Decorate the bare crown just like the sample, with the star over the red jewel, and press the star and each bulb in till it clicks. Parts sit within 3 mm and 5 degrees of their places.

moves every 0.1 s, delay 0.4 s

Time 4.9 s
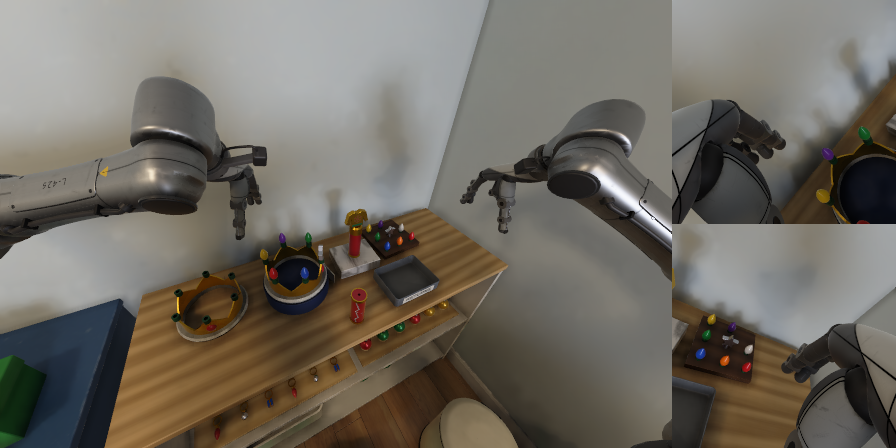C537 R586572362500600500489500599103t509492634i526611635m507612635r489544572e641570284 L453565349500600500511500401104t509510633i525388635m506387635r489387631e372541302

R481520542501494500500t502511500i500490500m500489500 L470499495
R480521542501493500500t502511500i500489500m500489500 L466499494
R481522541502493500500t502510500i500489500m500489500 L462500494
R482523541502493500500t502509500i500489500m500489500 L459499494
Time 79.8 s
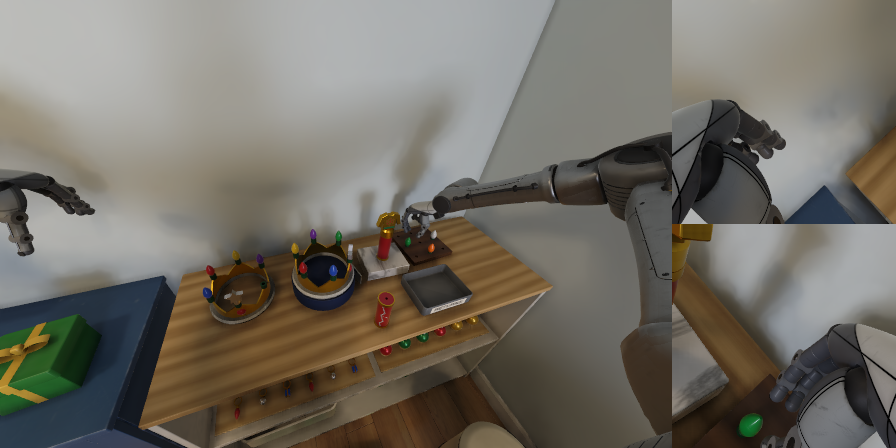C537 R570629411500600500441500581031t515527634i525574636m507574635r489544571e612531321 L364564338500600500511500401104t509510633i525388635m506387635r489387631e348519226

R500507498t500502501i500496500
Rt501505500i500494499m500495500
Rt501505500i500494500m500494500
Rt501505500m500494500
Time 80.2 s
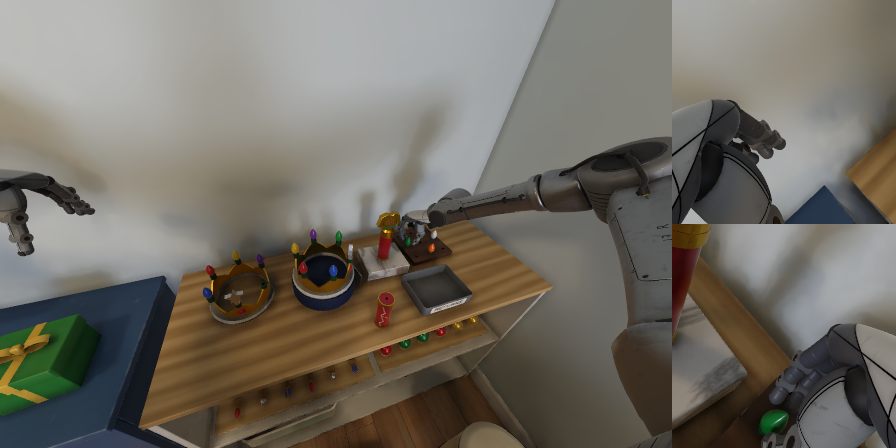C537 R568638410500600499441501581027t515528634i525571636m507572635r489544571e609535324 L364564338500600500511500401104t509510633i525388635m506387635r489387631e348519226

R501498499t500500499i500501500m500495500
R501491499t501507498i500497499m500497498
R500480499501499500500t502518494i499491497m499493496r500500498
R497466499t503526491i498487495m499490494r500500497e505485494
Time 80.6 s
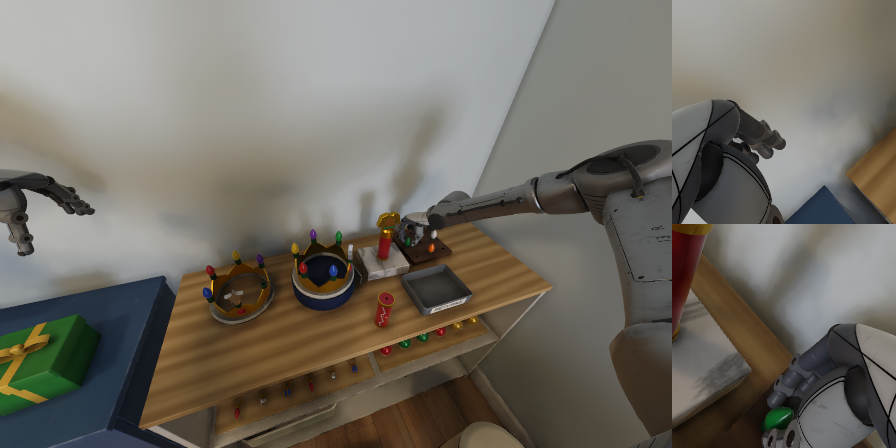C537 R568638410500600500441500581017t516533635i525565636m507566636r489544571e609536324 L364564338500600500511500401104t509510633i525388635m506387635r489387631e348519226

R495456499500498500500t502520494i498490497m499491496r500500497e504481493
R489450500t502520493i498489496m500490495r500500497e502480494
R483450501499497500500t502522492i498488496m500489495r500500497e498482496
R477451503499497500500t502525491i497486495m499488495r500500497e493482499
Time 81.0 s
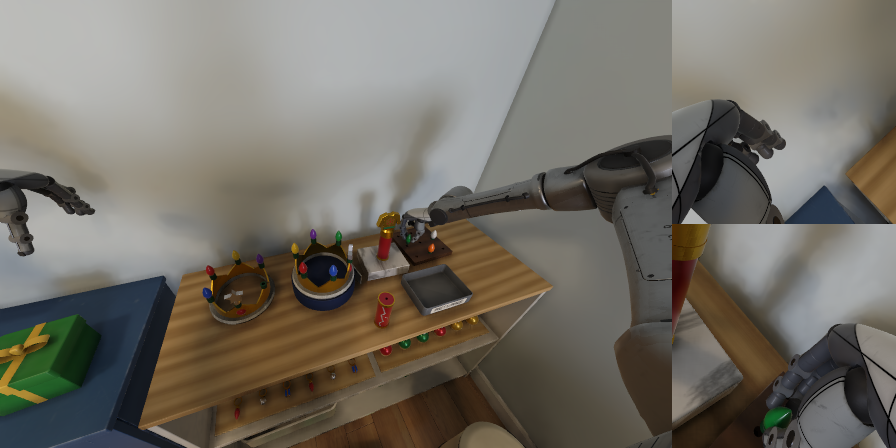C537 R568631410500600501440500580013t516535634i526564635m507564635r489544569e611532322 L364565338500600500511500401104t509510633i525388635m506387635r489387631e348519226

R472454503500497500500t502526490m499487494r500500497e488483503
R466458502500497500500t502526490r500501497e484483505
R462463500499497500500t502526490i497486494r500501497e481485507
R459466500500497500500t502526490e478486509
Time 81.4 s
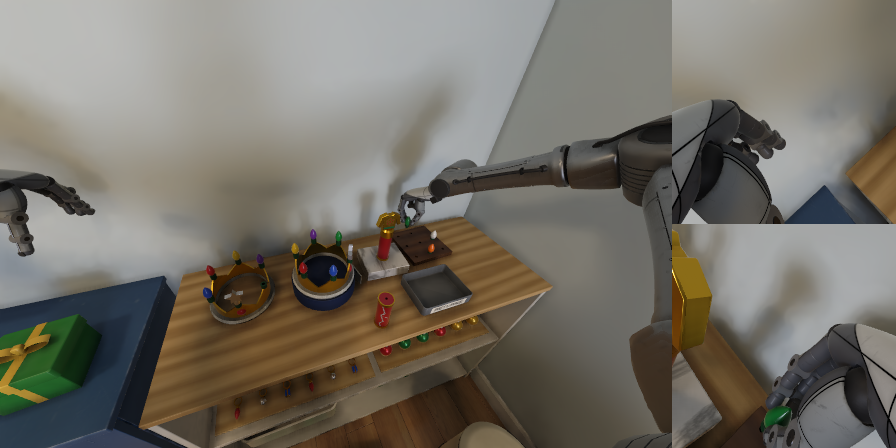C537 R561609412500600500437500578012t516536634i526563635m507564635r489544565e611522320 L364564339500600500511500401104t509510633i525388635m506387635r489387631e348519226

R456470498500497500500t502526490r500501498e476487510
R453475496500497500500t502526490e474488510
R452479493500497501500t502526490m499488494r499501499e472488510
R451483491500497501500t502526490
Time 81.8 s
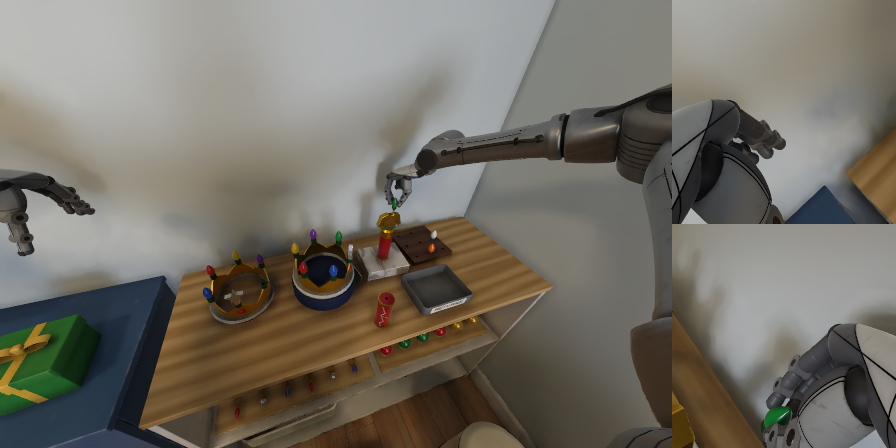C537 R547595413500600500434500575012t516536634i525564635m507564635r489545562e606516321 L364564339500600500511500401104t509510633i525388635m506387635r489387631e348519226

R451486488500497500500t502526490
R451490485500497500500t502526490e470491508
R451493483501497501500t502526490e469490507
R451496480501496501500t501526490e470491506
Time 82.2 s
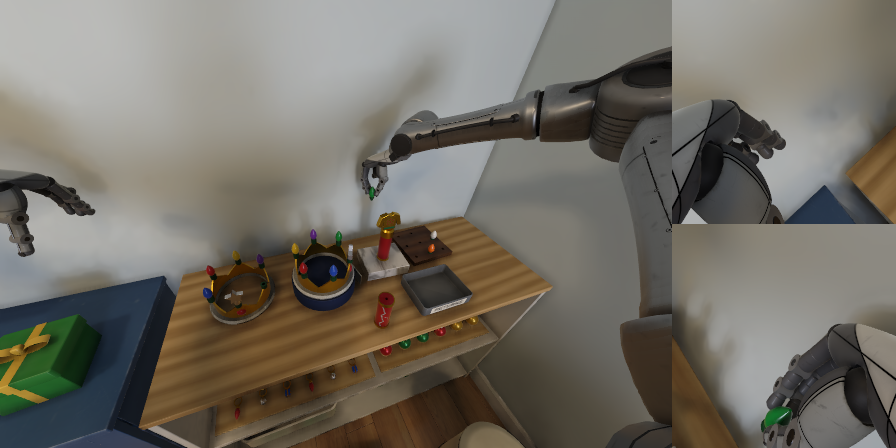C537 R526585411500600500431500572012t516536634i525564635m506564635r489546561e595509324 L364565338500600500511500401104t509510633i525388635m506387635r489387631e348519226

R452499477500496500500t501526490e469492505
R454502475500497500500t501526490e469492504
R455504473500497501500t501526490e469492502
R457507470500497501500t501526490
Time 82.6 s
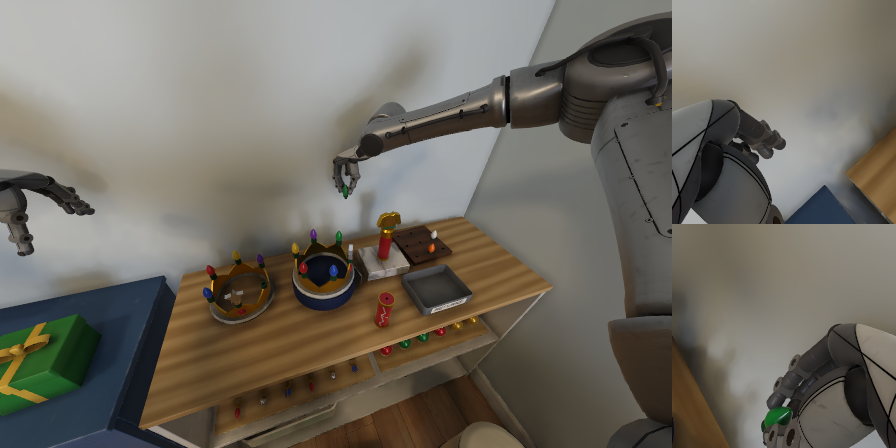C537 R501581404500600500427500568012t516536634i525564635m506564635r488546560e580503327 L364565338500600500511500401104t509510633i525388635m506387635r489387631e348519226

R459509468500497501500t501526490
R461512466500497500500t501526490
R463515465500497500500t501526490
R466519464500497501500t500526490
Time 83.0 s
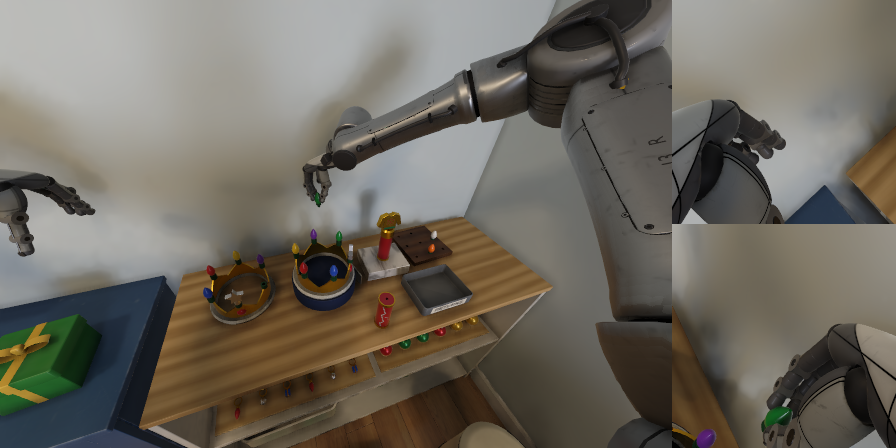C537 R481583393500600500424500565012t516536634i525564635m506564635r488546560e567498328 L364565338500600499511500401104t509510633i525388635m506387635r489387631e348519226

R468520464500497501500t500526490
R471524463500497501500t500526490
R474527463500497501500t500526490m500489495
R477531464500497501500t500526490
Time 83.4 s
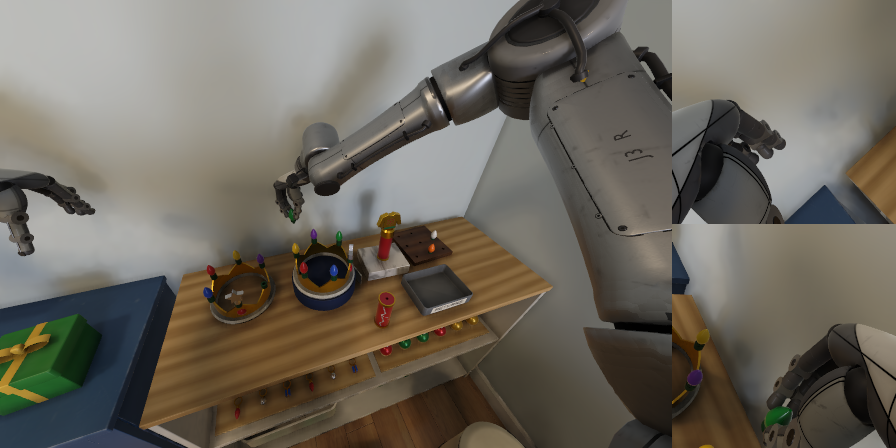C537 R464589379500600500421500561012t516536634i525564635m506564635r488546560e556498329 L364565339500600500511500401104t509510633i525388635m506387635r489387631e349519226

R481534467500497501500t500526490e486534513
R487535474t500526490
R492534481500498500500t500526490
R497527490t499526490
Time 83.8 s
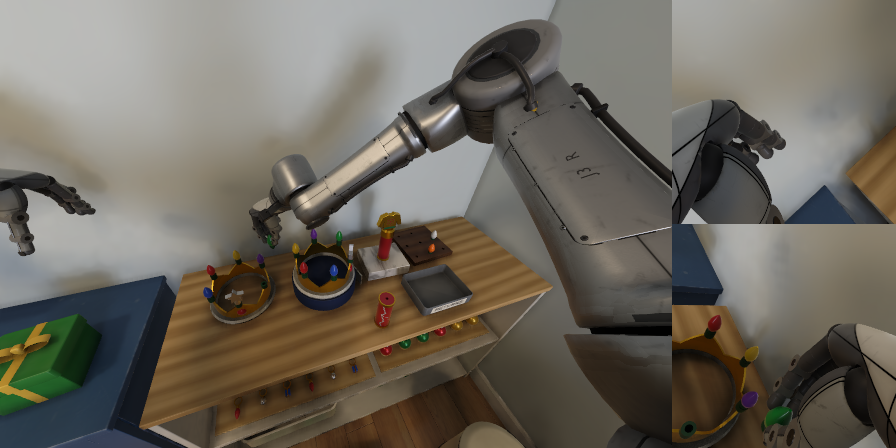C537 R452601363500600501419500558012t516536634i525564635m506564635r488546560e551509334 L364565339500600500511500401104t509510633i525388635m506387635r489387631e349519226

R500518496500499501500t499526490
R501509498t499526490
Rt499526490
Rt499526490i498485494
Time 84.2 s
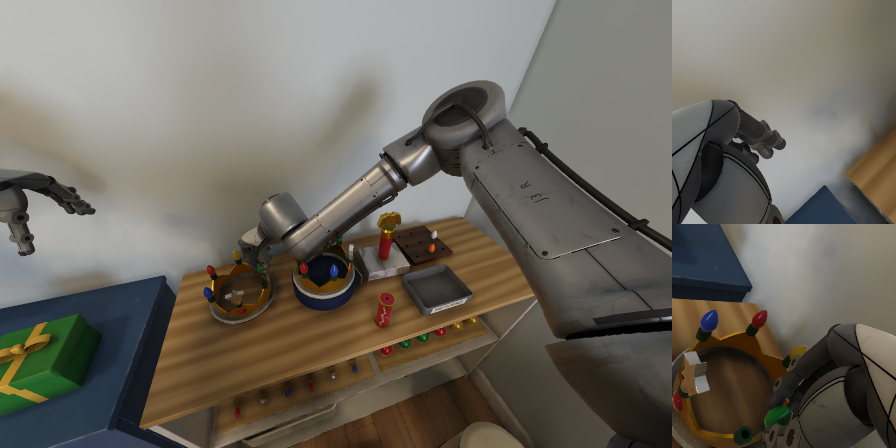C537 R447616355501600501417500556012t516536634i525564635m506564635r488546560e547523338 L364565339500600500511500401104t509510633i525388635m506387635r489387631e349519226

Rt499526490
Rt499526490
Rt499526490m500489495
Rt499526490
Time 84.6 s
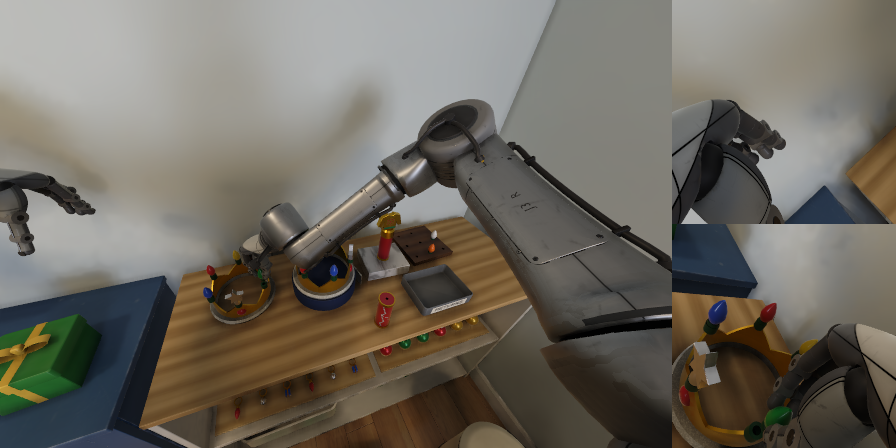C537 R447618355500600501417499555012t516536634i525564635m506564635r488546560e548526339 L364565338500600500511500401104t509510633i525388635m506387635r489387631e349519226

R502499500t498526490
Rt498526490
R502499499t498526490
Rt498526490
Rt498526490
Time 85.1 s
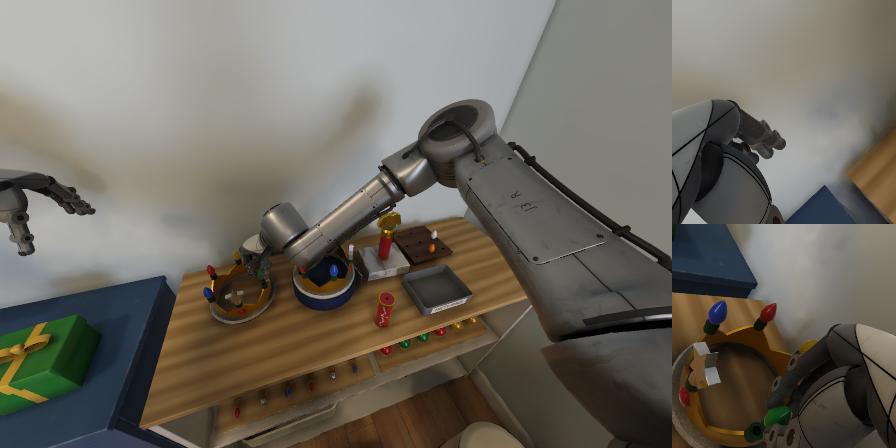C537 R447618355500600501417499555012t516536634i527563635m506564635r488546560e548526339 L364565339500600500511500401104t509510633i525388635m506387635r489387631e349519226

R501500499499500500500t498526490
R500501499497500501500t498526490
R499502499496500501500t498526490
R500503500496500501500t498526490
R501503500t498525490
R501504499t498525490
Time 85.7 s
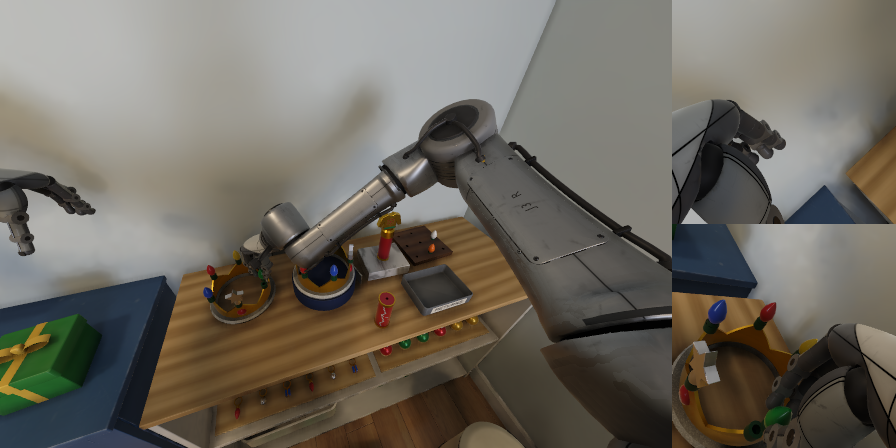C537 R447618355500600499417500555012t516536634i527563635m506564635r488546560e548526339 L364565339500600500511500401104t509510633i525388635m506387635r489387631e349519226

R501505498t498525490
R501505499t498525490
R501504499t498525490
R501504499t498525490
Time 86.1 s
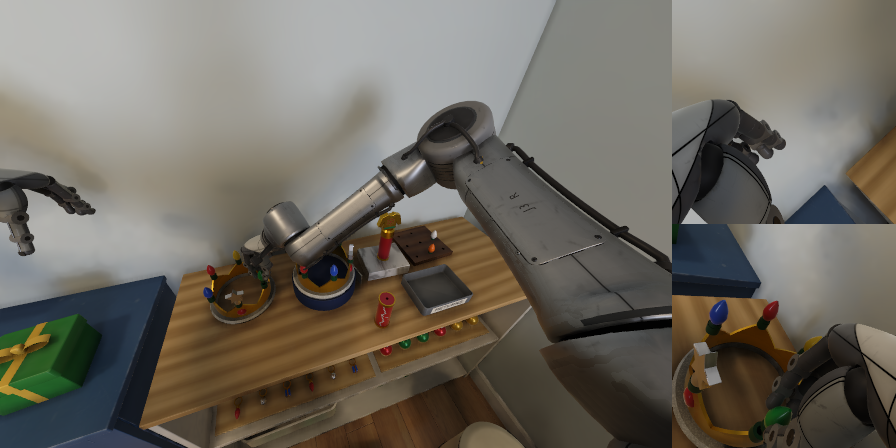C537 R447620355498600495417502555012t516536634i527563635m506564635r488546560e548527339 L364565339500600500511500401104t509510633i525388635m506387635r489387631e349519226

R501505499t498525490i496485494
R501505499t498525490
R502505499t498525490
Rt498525490
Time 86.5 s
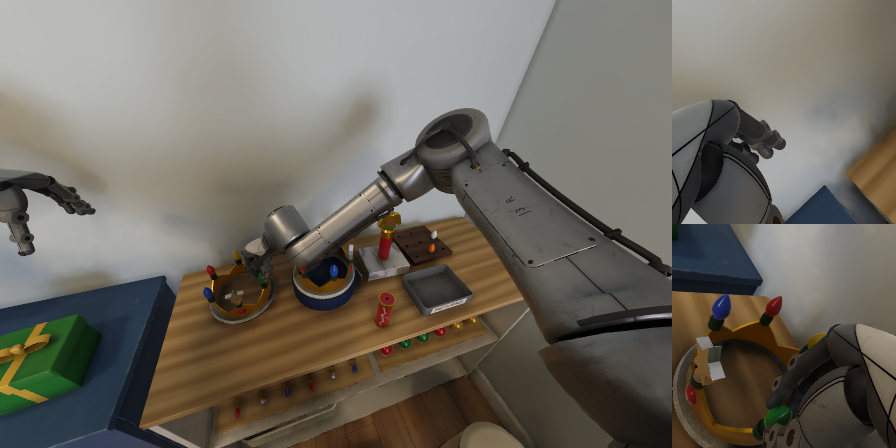C537 R447623355498600495417502555012t516536634i527563635m506564635r488546560e548530340 L364565339500600500511500401104t509510633i525388635m506387635r489387631e349519226

Rt498525490
Rt498525490
Rt498526490
Rt498513496i499492497m500495498
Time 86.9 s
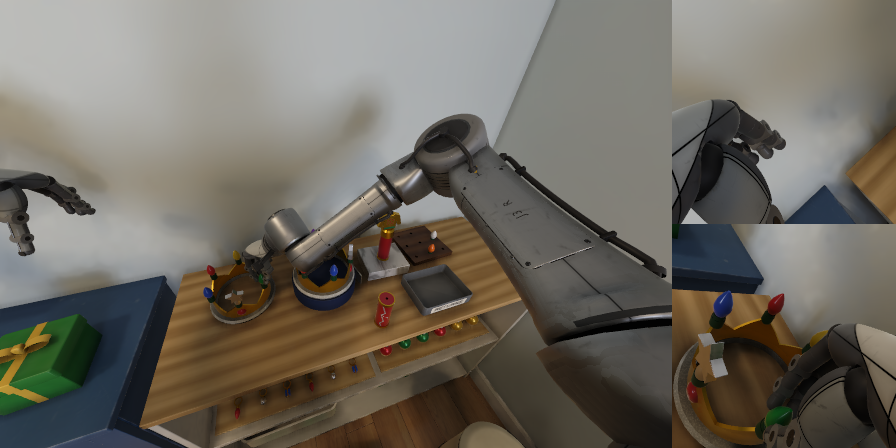C537 R447624355498600495417501555012t516535634i525563635m506564635r488546560e548531340 L364565339500600500511500401104t509510633i525388635m506387635r489387631e348519226

R501502499t500500501i500499500m500499500
R501500499t500499500i500501500m500501500
R501499499
R501494499t500500499i500501500m500501500e496491498
R501486499i500501500m500501500
R502476498t499496500i500505500m500505500
R502466498t499492500i500510500m500509500r500498505
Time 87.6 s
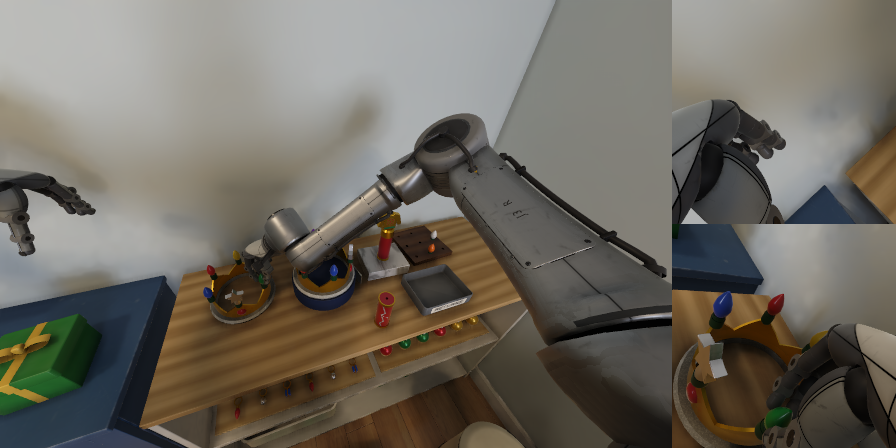C537 R447623355498600495417501555015t516533634i526564635m506564635r488546560e548530340 L364565339500600500511500401104t509510633i525388635m506387635r489387631e348519226

R504458495t498489500i500512500m500512500r500499506
R509455492t498490500i500511500m500511500r500500507e505456486
R515457486t499494500i500507500r501499506e511457484
R520461480
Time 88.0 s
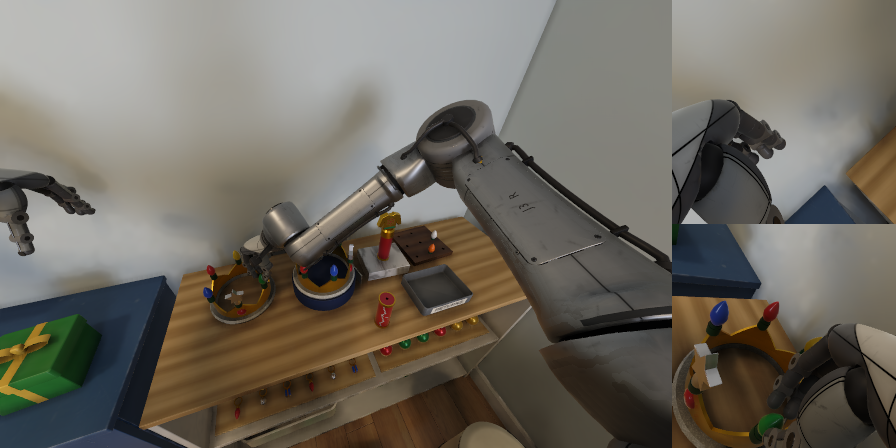C537 R447618355498600495417501556018t516532634i526566635m506567635r488546560e548525338 L364565338500600500511500401104t509510633i525388635m506387635r489387631e349519226

R523468477r500499503
R523476478
R519485481r500500501
R514491486
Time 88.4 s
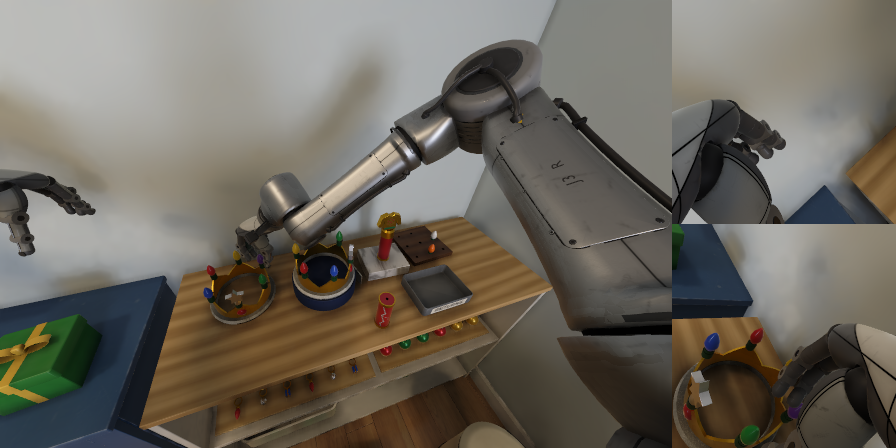C537 R451598351498600495417501556044t514520634i526580635m506580635r489544569e554504332 L364565338500600500511500401104t509510633i525388635m506387635r489387631e349519226

R509495491
hold
hold
hold
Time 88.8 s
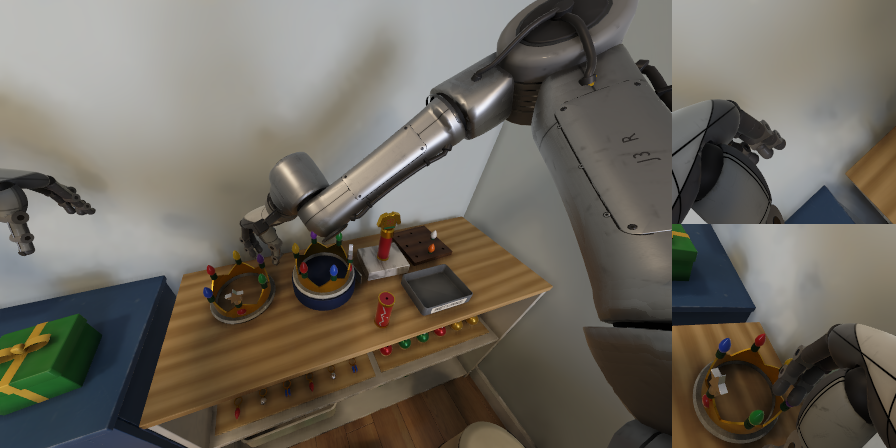C537 R459589342498600495417501556045t514520634i526581635m506581635r489544571e562498328 L364564339500600500511500401104t509510633i525388635m506387635r489387631e348519226

R502500499
hold
hold
R501499499
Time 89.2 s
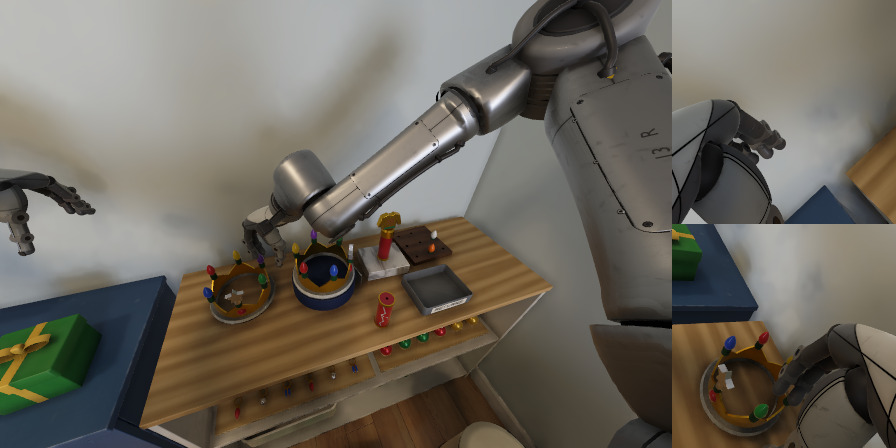C537 R461588341498600495417501555045t514520634i526581635m506581635r489544571e563497327 L364565339500600500511500401104t509510633i525388635m506387635r489387631e348519226

hold
hold
hold
hold
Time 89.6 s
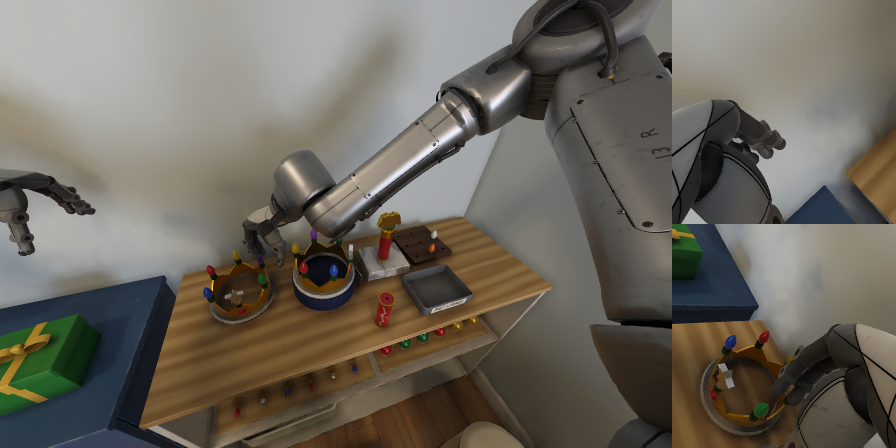C537 R461588341498600495417502555045t514520634i526581635m506581635r489544571e563497327 L364564339500600500511500401104t509510633i525388635m506387635r489387631e348519226

hold
hold
hold
hold
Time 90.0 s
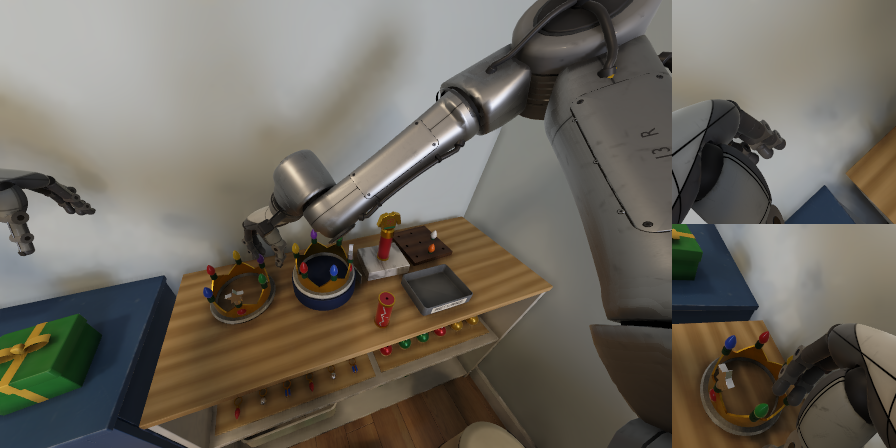C537 R461588341498600495417502555045t514520634i526581635m506581635r489544571e563497327 L364565339500600500511500401104t509510633i525388635m506387635r489387631e348519226

hold
hold
hold
hold
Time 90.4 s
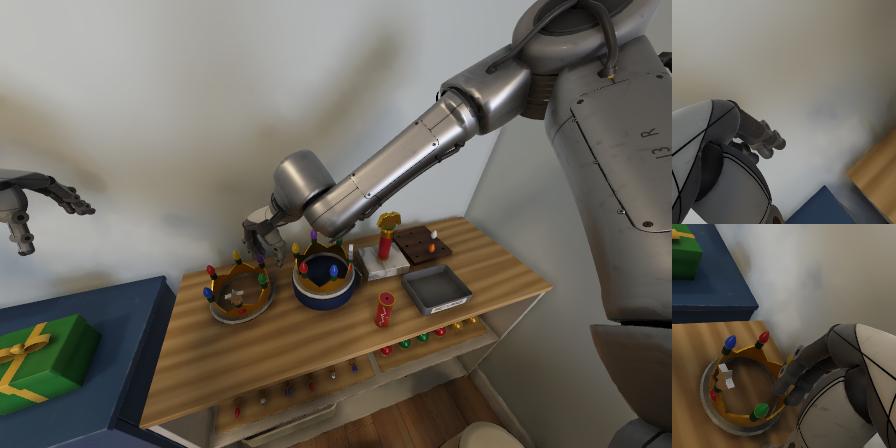C537 R461588341498600495417502555045t514520634i526581635m506581635r489544571e563497327 L364565339500600500511500401104t509510633i525388635m506387635r489387631e348519226

done
